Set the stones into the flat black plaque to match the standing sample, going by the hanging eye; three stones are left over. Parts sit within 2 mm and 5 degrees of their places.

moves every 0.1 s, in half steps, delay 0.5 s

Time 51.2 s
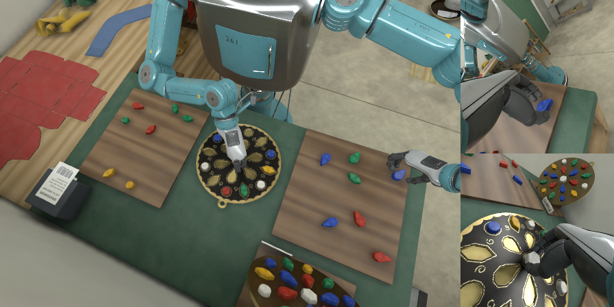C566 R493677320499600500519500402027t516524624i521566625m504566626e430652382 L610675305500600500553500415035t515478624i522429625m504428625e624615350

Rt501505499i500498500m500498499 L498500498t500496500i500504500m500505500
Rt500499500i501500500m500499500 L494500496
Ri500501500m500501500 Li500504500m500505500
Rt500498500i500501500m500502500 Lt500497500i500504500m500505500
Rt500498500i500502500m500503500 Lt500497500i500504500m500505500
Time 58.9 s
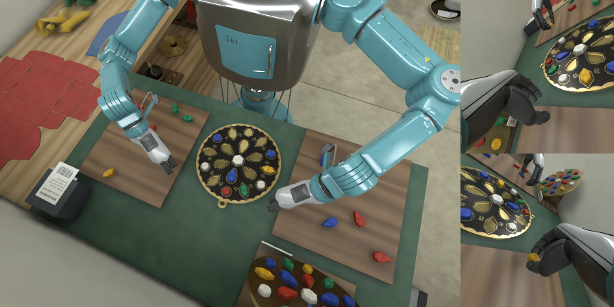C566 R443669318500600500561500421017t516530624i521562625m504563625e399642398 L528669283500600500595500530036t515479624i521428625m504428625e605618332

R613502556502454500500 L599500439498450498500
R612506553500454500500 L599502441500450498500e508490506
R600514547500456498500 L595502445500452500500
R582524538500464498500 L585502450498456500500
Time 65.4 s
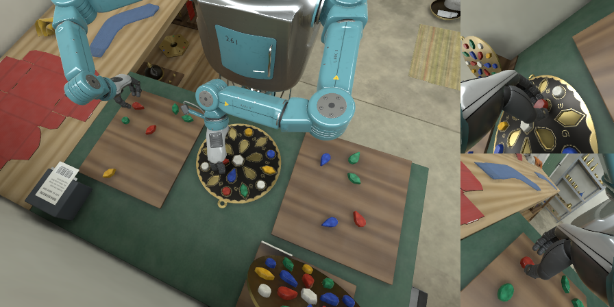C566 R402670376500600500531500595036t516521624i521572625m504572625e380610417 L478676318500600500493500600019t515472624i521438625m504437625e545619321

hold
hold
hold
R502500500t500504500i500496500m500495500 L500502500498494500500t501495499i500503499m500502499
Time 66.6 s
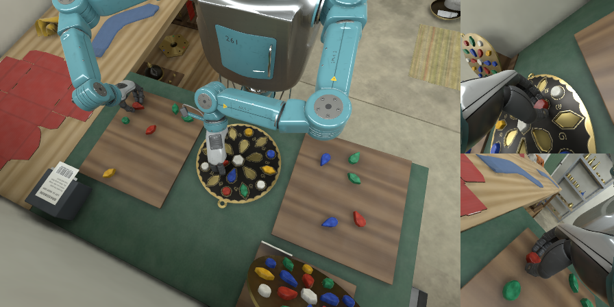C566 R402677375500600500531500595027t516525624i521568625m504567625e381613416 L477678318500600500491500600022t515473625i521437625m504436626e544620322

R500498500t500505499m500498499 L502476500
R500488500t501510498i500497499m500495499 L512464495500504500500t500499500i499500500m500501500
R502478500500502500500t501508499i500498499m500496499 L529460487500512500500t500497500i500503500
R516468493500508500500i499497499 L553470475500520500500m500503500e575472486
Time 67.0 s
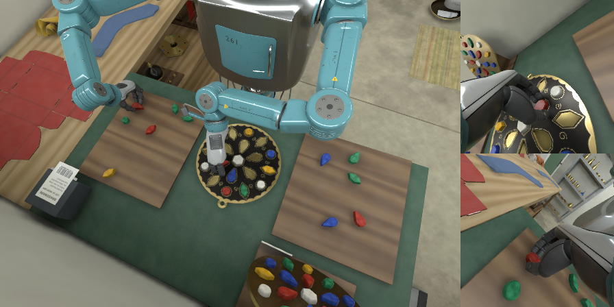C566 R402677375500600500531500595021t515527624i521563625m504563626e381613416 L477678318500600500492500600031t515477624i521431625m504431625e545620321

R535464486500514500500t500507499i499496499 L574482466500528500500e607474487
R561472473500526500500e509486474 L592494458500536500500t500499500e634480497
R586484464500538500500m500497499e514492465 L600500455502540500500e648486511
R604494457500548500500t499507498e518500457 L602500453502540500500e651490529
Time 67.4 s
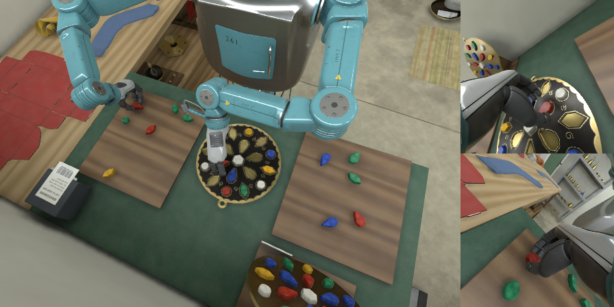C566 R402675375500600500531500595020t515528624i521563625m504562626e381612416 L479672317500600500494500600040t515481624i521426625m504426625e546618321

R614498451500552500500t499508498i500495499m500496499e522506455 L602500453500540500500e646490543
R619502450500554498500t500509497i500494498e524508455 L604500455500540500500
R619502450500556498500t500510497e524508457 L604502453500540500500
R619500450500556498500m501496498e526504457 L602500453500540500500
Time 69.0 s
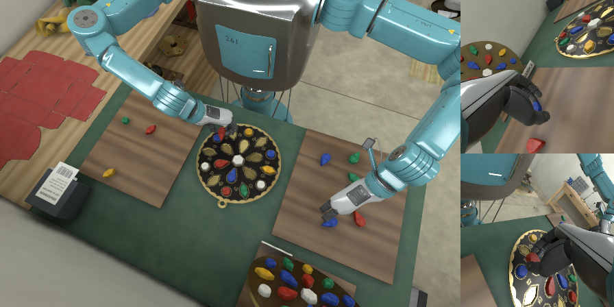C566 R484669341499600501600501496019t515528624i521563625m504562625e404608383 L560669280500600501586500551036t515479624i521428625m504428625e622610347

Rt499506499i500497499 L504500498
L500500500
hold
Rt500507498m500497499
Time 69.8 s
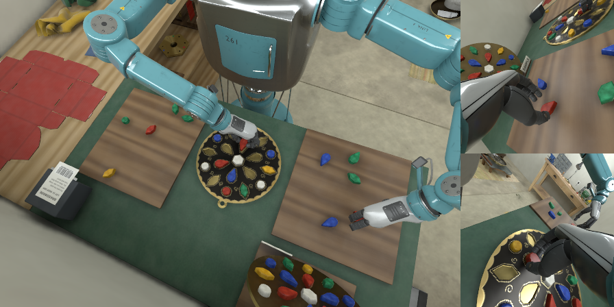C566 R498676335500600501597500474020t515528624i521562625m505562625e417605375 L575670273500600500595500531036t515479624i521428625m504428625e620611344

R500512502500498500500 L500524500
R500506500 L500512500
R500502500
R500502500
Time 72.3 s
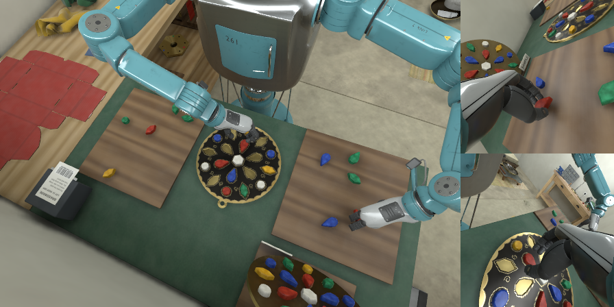C566 R494669337500600500600500491036t515521624i521572625m504573625e413606376 L574672274500600500594500533019t515471624i521437625m504437625e620612344

R443500529502448500500 L395500553502484500500
R443500529502448502500 L395500551500484502500
R442502531500448502500 L395500553500484502500
R443500529500448502500 L395500553500484502500
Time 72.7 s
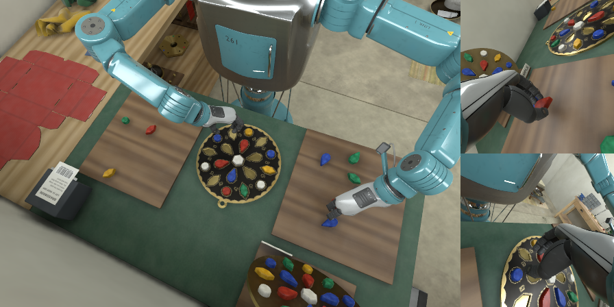C566 R482669343500600500596500526035t515522624i521572625m504572625e408611380 L558669282500600500591500541019t515471624i521437625m504437625e621611346

R443500529502446500500e492494506 L395500553500484500500e442494451
R443502529502446500500e492492506 L397504551502484500500e431494447
R443504529500448502500e490494510 L402508547502484502500
R449506528500454502500e490498510 L416518542500486502500
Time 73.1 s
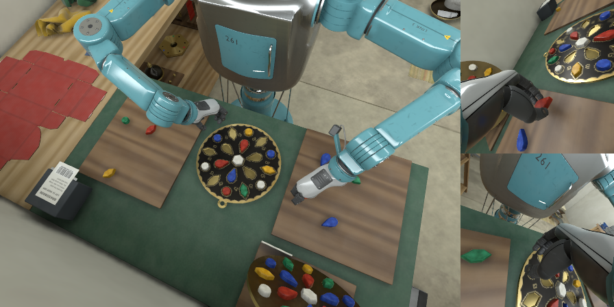C566 R470669349500600500580500560035t515522624i521572625m504572625e405613382 L536669293500600500586500551019t515471624i521437625m504437625e618610343

R457506524500460502500e492498508 L434526533500490500500t500489497i500507498m501504499
R469506517500472502500 L459528520500494500500
R482504509500482500500 L480522509
R492502504 L494512504
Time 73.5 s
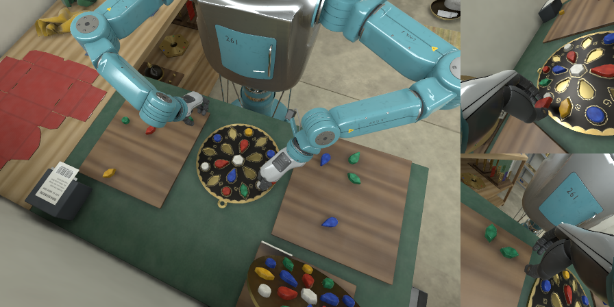C566 R458669356501600500552499586035t515522624i521572625m504572625e403612384 L514670303500600501580499560019t515471624i521437625m504437625e606609332

R498502502
hold
hold
hold
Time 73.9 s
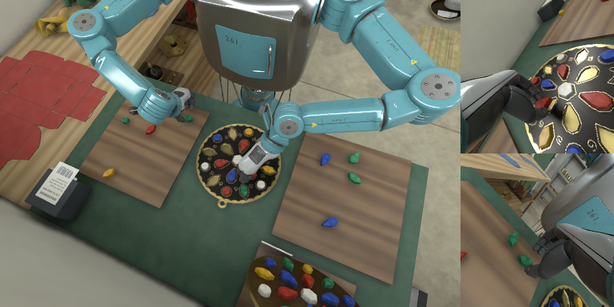C566 R450670360500600500529500596035t515522624i521572625m504572625e401612386 L502675309500600500576499565019t515471624i521437625m504437625e593612325

R498512500 L500502500500496500500
R496524500500498502500t500505500i500497500m500498500 L500504498500494500500
R496532500t500500501i501500500m500499500 L500510498
R498528498t500504500i500498500m500498500 L502514500
R500518500t500499500i500500501m500499500
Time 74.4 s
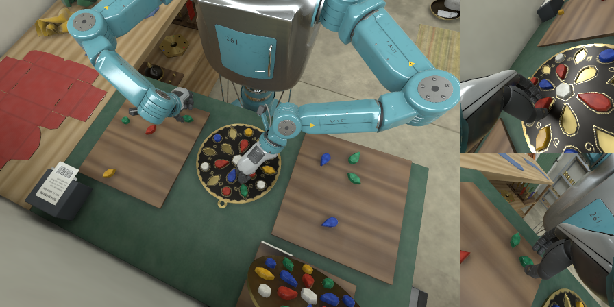C566 R449670360500600500527500596035t515522624i521572625m504572625e400612386 L502676309500600500576500565019t515471624i521437625m504437626e593613325

hold
L500502500
Ri500500499
hold
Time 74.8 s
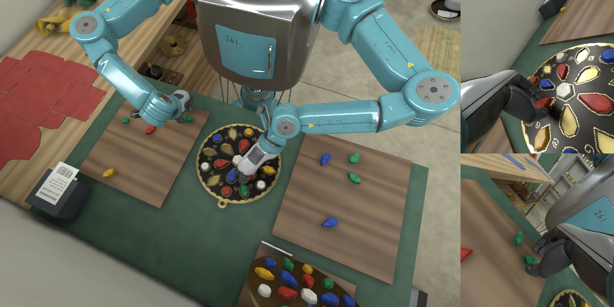C566 R448674360500600500526500597032t515524624i521570625m504571625e401614386 L502677309500600500574500567019t515471624i521437625m504437626e592614325

R502500498t500505500i500493500m500495500
R504500498i500496500 L500500498
R506500498t500505500i500495500m500495500
Rt500504500i500494500m500495500 L500502498
Rt500504500i500495500m500495500
Rt500504500i500495500m500495500
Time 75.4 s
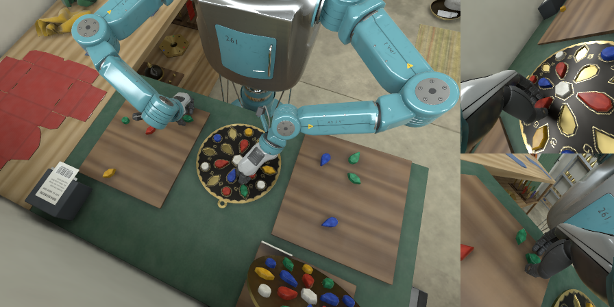C566 R448677360500600500526500597032t515523624i521570625m504570625e401616386 L502678309500600500574500567019t515471624i521437625m504437625e592614325

Rt500501500i500498500m500499500
Rt500505498i500496498m500499499
Rt501510497i500494497m500498498
R498498500t501512496i500493497 L500502500500498500500t501492498i500505499m500503499
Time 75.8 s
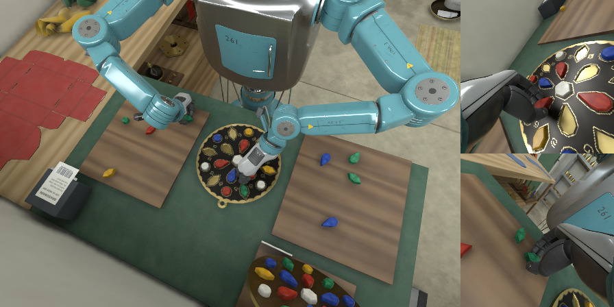C566 R449677360499600500526500597021t515529624i521564625m504564625e401616386 L502678309500600500574500567019t515471624i521437625m504437625e592614325

R500490500t501511497m500497499 L500502500500494500500t500497500i500502500m500501500
R502478498 L500502500500492500500t500501500i500499500m500499500
R506468496500504500500e498478500 L500502500500500500500t500501500i500498500m500498500
R512464495500510500500 L500502500500510500500t500502500i500498500m500498500
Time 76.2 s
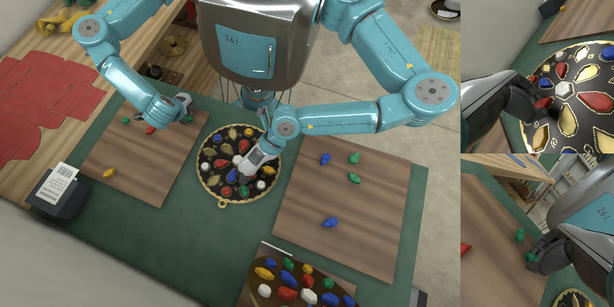C566 R449677360500600500526500597018t515529625i521561625m504562625e401616386 L502678309500600500574500567019t515471624i521437625m504437625e592614325

R522472491500518500500 Lt500502500i500497500m500497500
R531484489500526498500 L500502500500500500500t500506500i500493500m500493500
R537494486500530498500 Lt500507500i500492500m500492500
R541500484500534500500 L500500500t500507500i499492500m500493500
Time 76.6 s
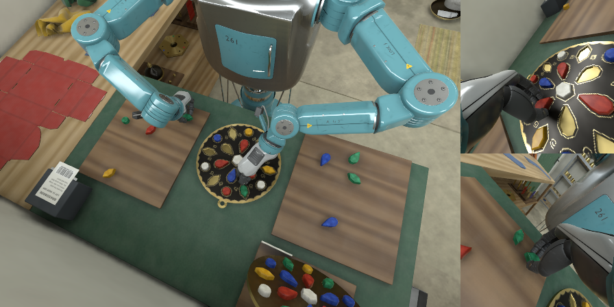C566 R449674360500600500526500597017t515530624i522561625m504562625e401615386 L502678309500600500572500569021t515472625i521437626m504436626e592615325

R543502484500534500500 L500490500t500505500
R543500484500534500500e508498492 L502476498500498500500i499496500
R543498484500536500500e508496492 L512464491500492500500t500498500i500501500m500501500
R543500484500536500500e506498494 L529460479500484500500i501503500m500502500
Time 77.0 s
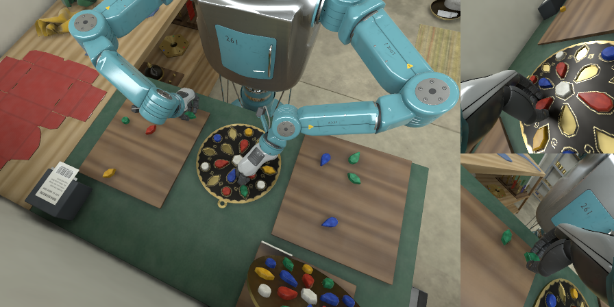C566 R455669358500600500540500592017t515530624i522561625m504562625e402612385 L502678309500600500574500567029t515475624i521432625m504431625e592615325

R543500486500534498500e506502496 L552468464500470500500
R543500486500534498500e506502496 L572484451500456500500
R543500484500534500500e506500496 L589494440500448500500t500499500
R543502484500534500500e506498494 L599500433500442498500
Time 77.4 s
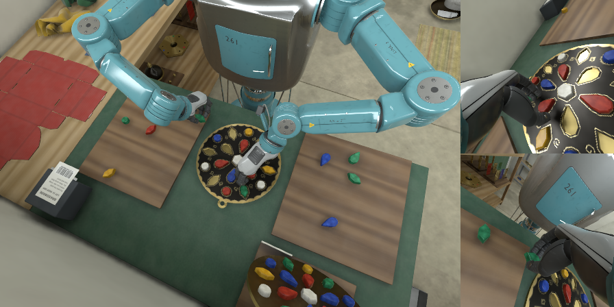C566 R463669355499600500561500579017t515530624i522561625m504562625e404613383 L502675309500600500573500568041t515481624i520425625m504426625e592614325

R543500484500534500500 L604500429500440498500
R543500484500536498500 L602500429500440498500
R543504484498534498500 L601500431500440498500
R539510486498532500500 L599502433500440500500e515498513
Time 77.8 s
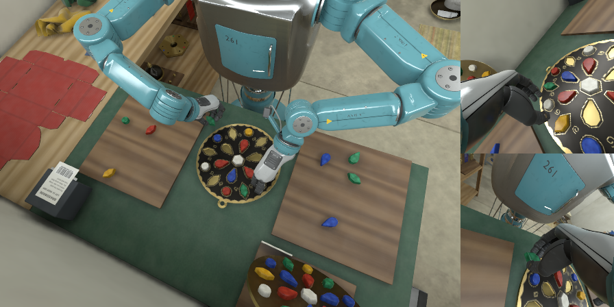C566 R472669352500600501579500561017t515530624i522561625m504562625e405612382 L514669301499600500555500584035t515478624i521428625m504428625e599611328

R535520490500528500500 L593504438500446500500e513494511
R526526491500522500500 L579504446498454498500
R516528495500514500500 L556504463498468498500
R508522496 L533504478500480498500
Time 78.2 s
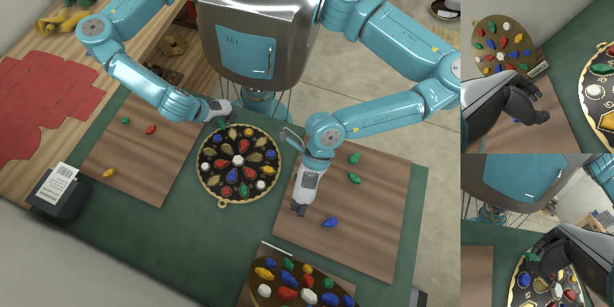C566 R481669348500600501592500539017t515530624i522561625m504562625e407612380 L535669286500600501515499599035t515478624i521428625m504428625e608611333

R502512498 L515502489
R500504500
L500500500498500500500
hold
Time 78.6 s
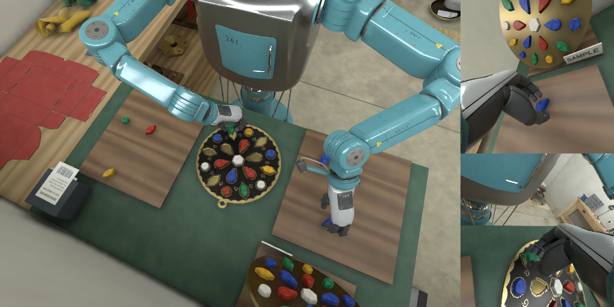C566 R488673346500600501598500522017t515530624i522561625m504562625e409613379 L553670274500600501478499598035t515478624i521428625m504428625e611611336

R500500500500502500500
hold
hold
R500502500498504500500 L498512498
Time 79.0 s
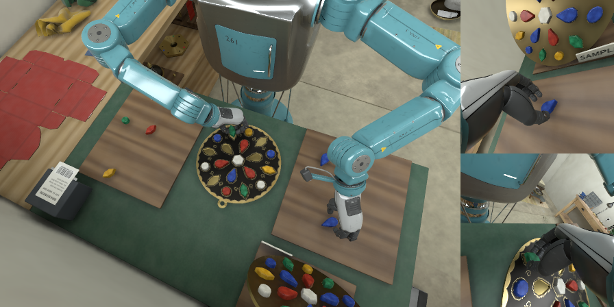C566 R489676346500600501598500521017t515530624i522561625m504562625e410614379 L556670272500600501473499596035t515478624i521428625m504428625e611611336

R500504498498508500500 L494524496
R500510498 L496532496
R500512500500504500500 L498530498
R500510500e500498500 L500520500
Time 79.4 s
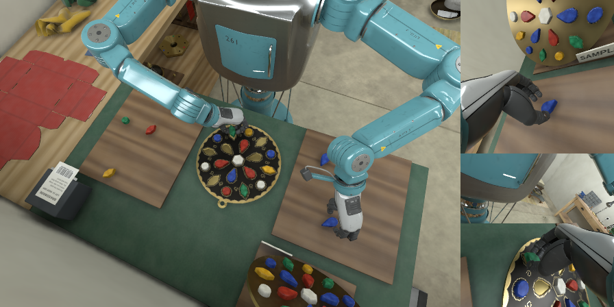C566 R489676346500600501598500520017t515530624i522561625m504562625e410614379 L556670272500600500473500596035t515478624i521428625m504428625e611611336

Rt502510497m500496498
R500502500
hold
hold
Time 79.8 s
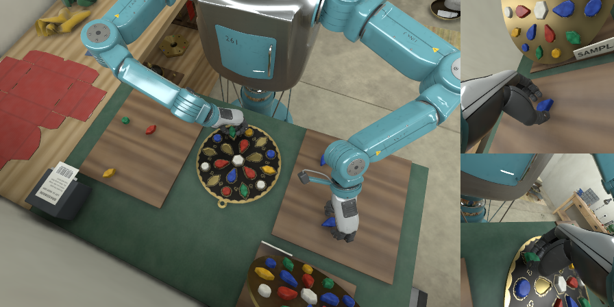C566 R489677345500600500599500516017t515530624i522561625m504562625e409614379 L556675271500600500473500596035t515478624i521428625m504428625e610612335

R500502500500504500500t501505499i499497499m500498499 L502500500t500495500i500505500m500505500
R500502500500506500500t499500500i500500501m500500501 L504500500
R500502500500500500500t500499500i500501500m500501500 Li500505500m500505500
R500502500500490500500t500499500i500502500m500502500 Lt500496500i500505500m500505500
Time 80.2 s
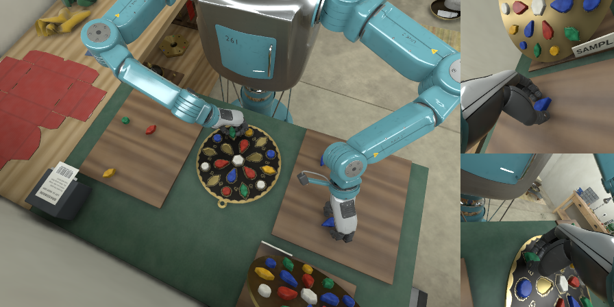C566 R489678345500600500599500515017t515530624i522561625m504562625e409614379 L556677271500600500473500596035t515478624i521428625m504428625e609613335

R500502500500492500500t500498500i500503500m500503500 L500500500t500496500i500505500m500505500
R500502500500500500500t500497500i500504500m500503500 Lt500496500i500505500m500505500
Rt500494500i500508500m500506500 Lt500499500i500501500m500501500
R498500500t500494500i500509500 Lt500495499i499503499m500502499
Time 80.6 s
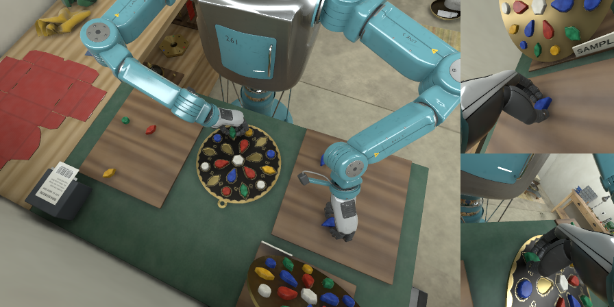C566 R489678345500600500599500513018t515529624i521561625m504562625e409614379 L556677271500600500473500596027t515474624i521433625m504432625e610613335

R498490500t500494500i500508500 Lt501491497i499505498m500503498
R498476502i500505500 L500498500t501489497i499506498
R492462506t500501500i500500501 L500488500
R482458509500502500500i500498500 L498478502t501489497i500507498m500505498
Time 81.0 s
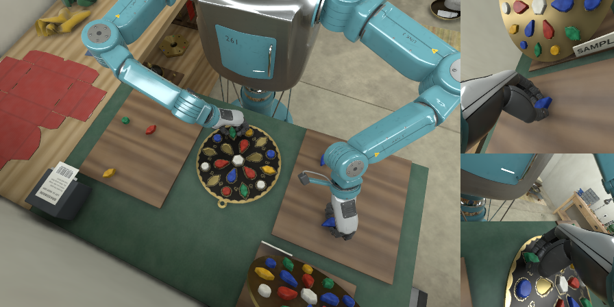C566 R489678345500600500599500516023t515527624i521564625m504565625e409615379 L556677271500600500473500596021t515472625i522437626m504436626e610613335

R467468516i500497500e469476523 L489470512
R451482524e458484534 L477466525t500493498i500505499m500503499
R440494531e450494544 L458474544500502500500
R434498533500502500500e450498550 L441484561500504500500e483490485
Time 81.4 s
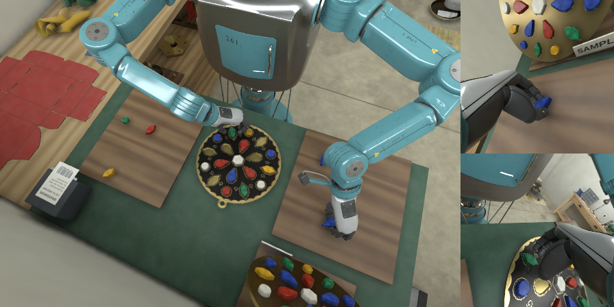C566 R488675346500600500599500516036t515521624i521573625m504570625e409613379 L556676271500600500473500596019t515471624i521437625m504436625e610613335

R432500533502502500500e449500554 L428496575502504500500
R432500533e453500556 L420498580502504500500t500491498
R432500535e457500558 L418502586502504500500i500506498m500504499
R432500535502502500500e457500564 L418500586500504500500t501489498
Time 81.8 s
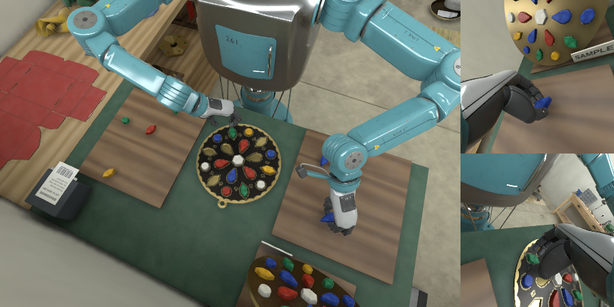C566 R480669350500600500599500515032t515523624i521571625m504570625e403609384 L553670275500600500473500596019t515471624i521437625m504436625e610612335

R432500535e461500564 L418500586500506498500i499507498
R432502535 L418500584t501491498i499505499
R432502533500502502500 L418504582502504500500t501492498
R434502533 L422510580502504500500m501503499e401504471
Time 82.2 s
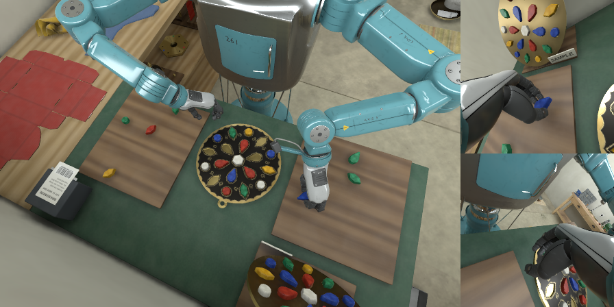C566 R466669357500600500599500514032t515523624i521570625m504570625e392609395 L538669290500600500476500597019t515471624i521437626m504436625e604611331

R440504531 L434520571502504500500t500491498i500506498e405488479
R449506528 L447526554500504500500e421480486
R463506518 L468526531e448490493
R477504511 L485520515
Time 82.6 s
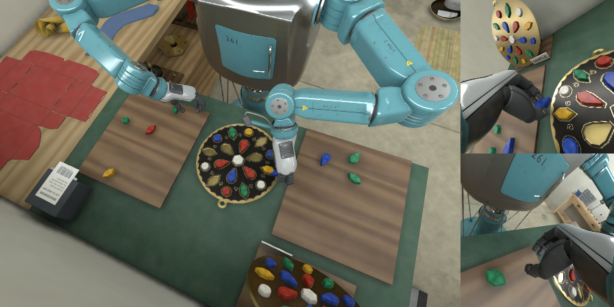C566 R452669364500600500599500513032t515523624i521570625m504570625e384609409 L521669308500600500479500598019t515471624i521437626m503436626e589612323

R490502504 L496512506
hold
hold
hold
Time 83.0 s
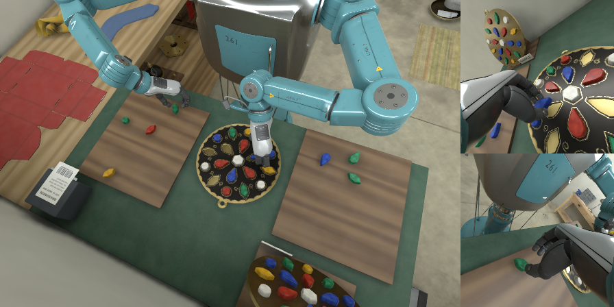C566 R440670370500600500599500512032t515523624i521570625m504570625e379610421 L508673322500600500482500598019t515471625i521438625m504436626e570611319

R500514502 L498502498500498500500
R500526504 L496504498500496500500
R500532502 L498510498
R500530500 L500514500
R502520500 L500510500
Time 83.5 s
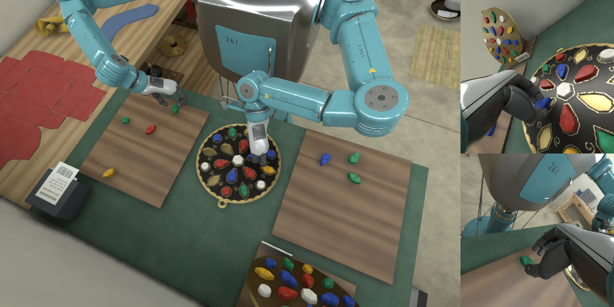C566 R438670371500600500599500512032t515523624i521570625m504570625e378610424 L507676323500600500482500598019t514471625i521438625m504436626e567611319

hold
L500502500t502490498m500504499
hold
Lt503489497
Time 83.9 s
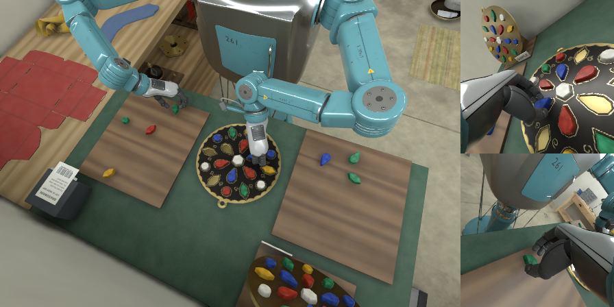C566 R438674371500600500599500512032t515523624i521570625m504570625e378612424 L506677323500600500480500598019t514471625i521438625m504436626e566612319

Rt500504500i500496500m500495500 L500502500500498500500t501495499i500503499m500502499
R498500496 L500502500500492500500t499500500i500501500m501500500e492492500
Ri500496500 L500502500500496500500t499501500i500499500m500499500e492484500
R500500498t500503500i500496500m500495500 L500502500500506500500t499502500i500498500m500498500e500480500
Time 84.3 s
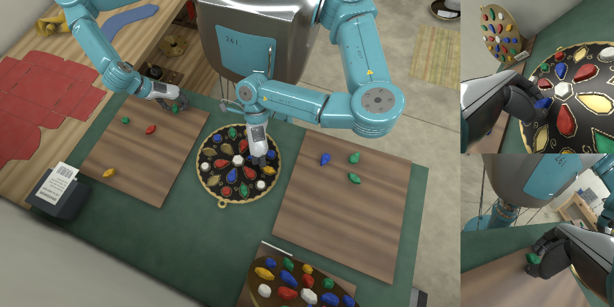C566 R438677371500600500599500512032t515523624i521570625m504570625e379613423 L506678322500600500480500598019t514471624i521438625m504436626e566613319

Rt500503500i500496500m500495500 L500502500500510500500t500502500i500498500m500497500e504486500
Rt499503500i500495500m500495500 L502502500500504500500t500503500i500497500m500497500e500494500
Rt499504500i500495500m500495500 L500502500500498500500t500507500i500491500m500492500
Rt500499500i500495500m500501500 Lt500508500
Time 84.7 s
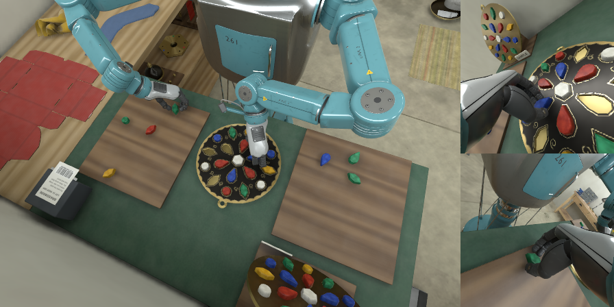C566 R438677371500600500599500512026t516526624i521568625m504566625e379613423 L506678322500600500478500597020t515472625i522437625m504436626e565612319

Rt500502499i500499499m500499499 L500496500t501508500i499492500m500493500
Rt501507499i499498499m500498499 L502484500i499495500
R500494498t501509498i499497499 L506470496500502500500t501500500i499499500m500500499
R500484500t500507498i500497499 L516460491500508500500t500497500i500502500m500502500
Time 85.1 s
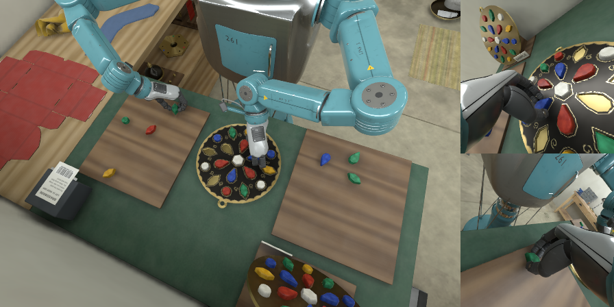C566 R438677371500600500599500512019t516528624i521563625m504562625e379613423 L506678322500600500481500598024t514473625i522435625m504433626e565609319

R504472492500504500500i500495499m501497499e500482498 L535462482500516500500m500503500
R513464479500510500500 L557476475500524500500i501502500
R524466457500518500500t500506499 L574490470500532500500
R537478432500528500500 L586498464500538500500t500499500i500501500
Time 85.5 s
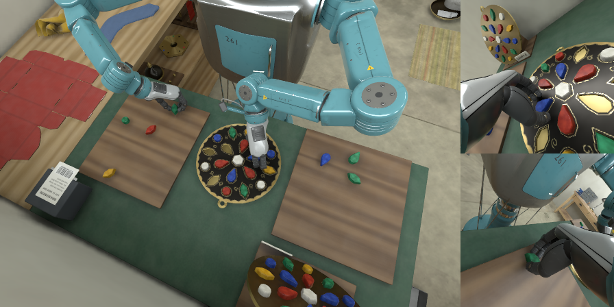C566 R438677371500600500599500512018t515528624i521561625m504561625e379613423 L506676322500600500480500598041t515481624i521426625m504426626e565609318

R548490410500536500500 L592500464500540500500
R555498397500542500500e532490423 L594500467500540500500
R559500393498546500500t500508498i500496498e540486420 L596500471500540500500
R559500391498548500500t501509498i500495498m500496498e546484420 L595500473500542500500
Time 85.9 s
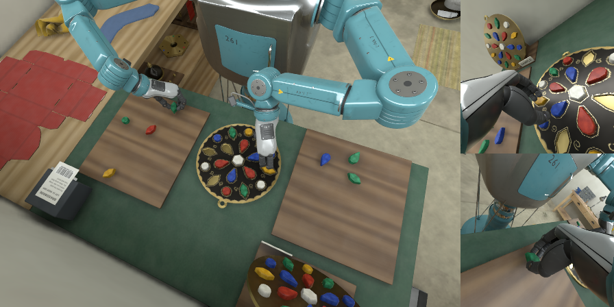C566 R439672369500600500600500509017t515529624i521561626m504561626e379610422 L513669319500600500491500600036t515479624i521428625m504428625e578604320

R559500391498546500500t501510497e554484421 L597500475500542500500
R559500389498546500500t501511497i499494498m500495498e562482421 L597500477500540500500
R559504389498546500500e570482423 L597500481500540500500
R557508391498546500500e578484426 L599502483500542500500
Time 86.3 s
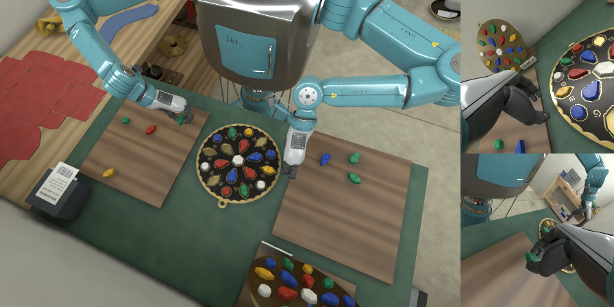C566 R449669352500600501599501485017t515529624i521561626m504561626e384609409 L532669312500600500518500598035t515478624i521429625m504428625e608605334

R553514402498542500500 L595502485500540500500
R544526420498536500500 L585504490500536500500
R529530443498524500500 L564504495498528500500
R514528469498514500500 L542504496498518500500
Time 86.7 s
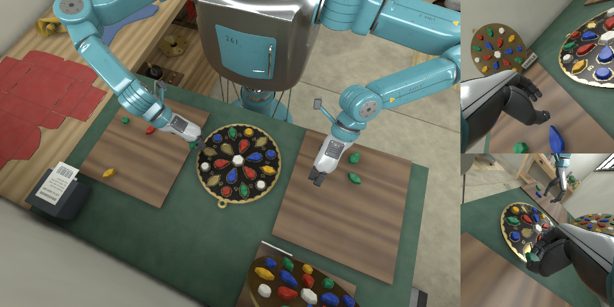C566 R461669329500600501589501453016t516530624i521561625m504560625e395605392 L552669307500600501546500589035t515478624i521429625m504428625e629611358

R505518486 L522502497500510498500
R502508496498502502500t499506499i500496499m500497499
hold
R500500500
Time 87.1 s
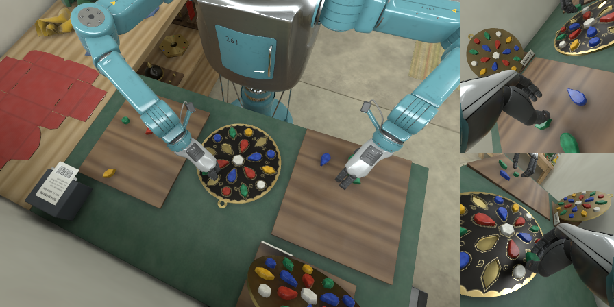C566 R472672309500600502571501430016t516530624i521561625m504560625e411604378 L571670304500600501569500573034t515478624i521429625m504428625e635615374

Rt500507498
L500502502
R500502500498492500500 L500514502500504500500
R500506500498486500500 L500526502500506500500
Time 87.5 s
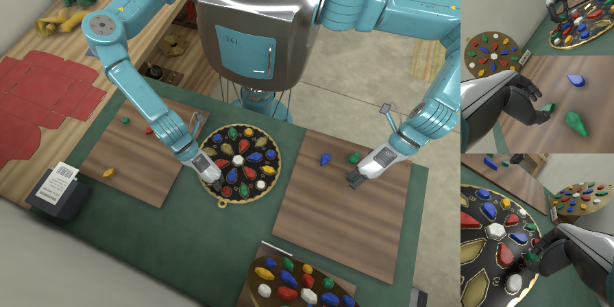C566 R474676305500600501566501425016t516530624i521561625m504560625e415606375 L577670303500600500575500566034t515478624i521429625m504428625e636615377

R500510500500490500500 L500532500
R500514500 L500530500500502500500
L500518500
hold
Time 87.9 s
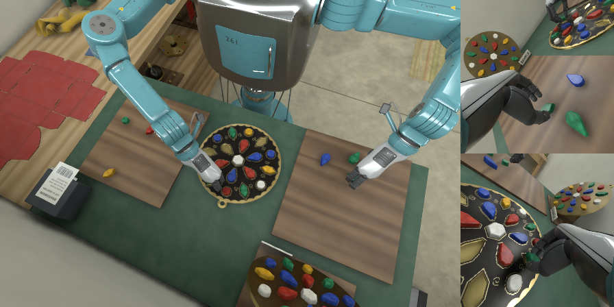C566 R474676305500600501566501425016t515529624i521561625m504560625e415606375 L577670303500600500575500566034t515478624i521429625m504428625e636615377

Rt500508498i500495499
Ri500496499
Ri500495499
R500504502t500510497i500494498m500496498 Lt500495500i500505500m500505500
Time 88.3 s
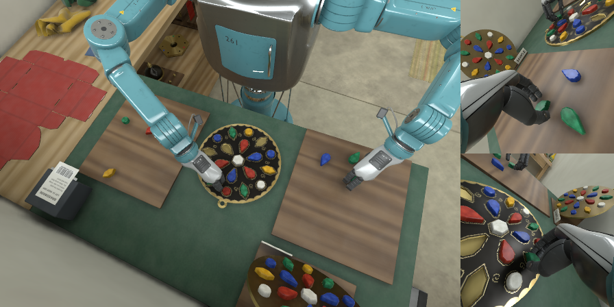C566 R474678305500600500571500430016t515529624i521561625m504560625e415609375 L577676303500600500577500564034t515478624i521429625m504429625e636615376

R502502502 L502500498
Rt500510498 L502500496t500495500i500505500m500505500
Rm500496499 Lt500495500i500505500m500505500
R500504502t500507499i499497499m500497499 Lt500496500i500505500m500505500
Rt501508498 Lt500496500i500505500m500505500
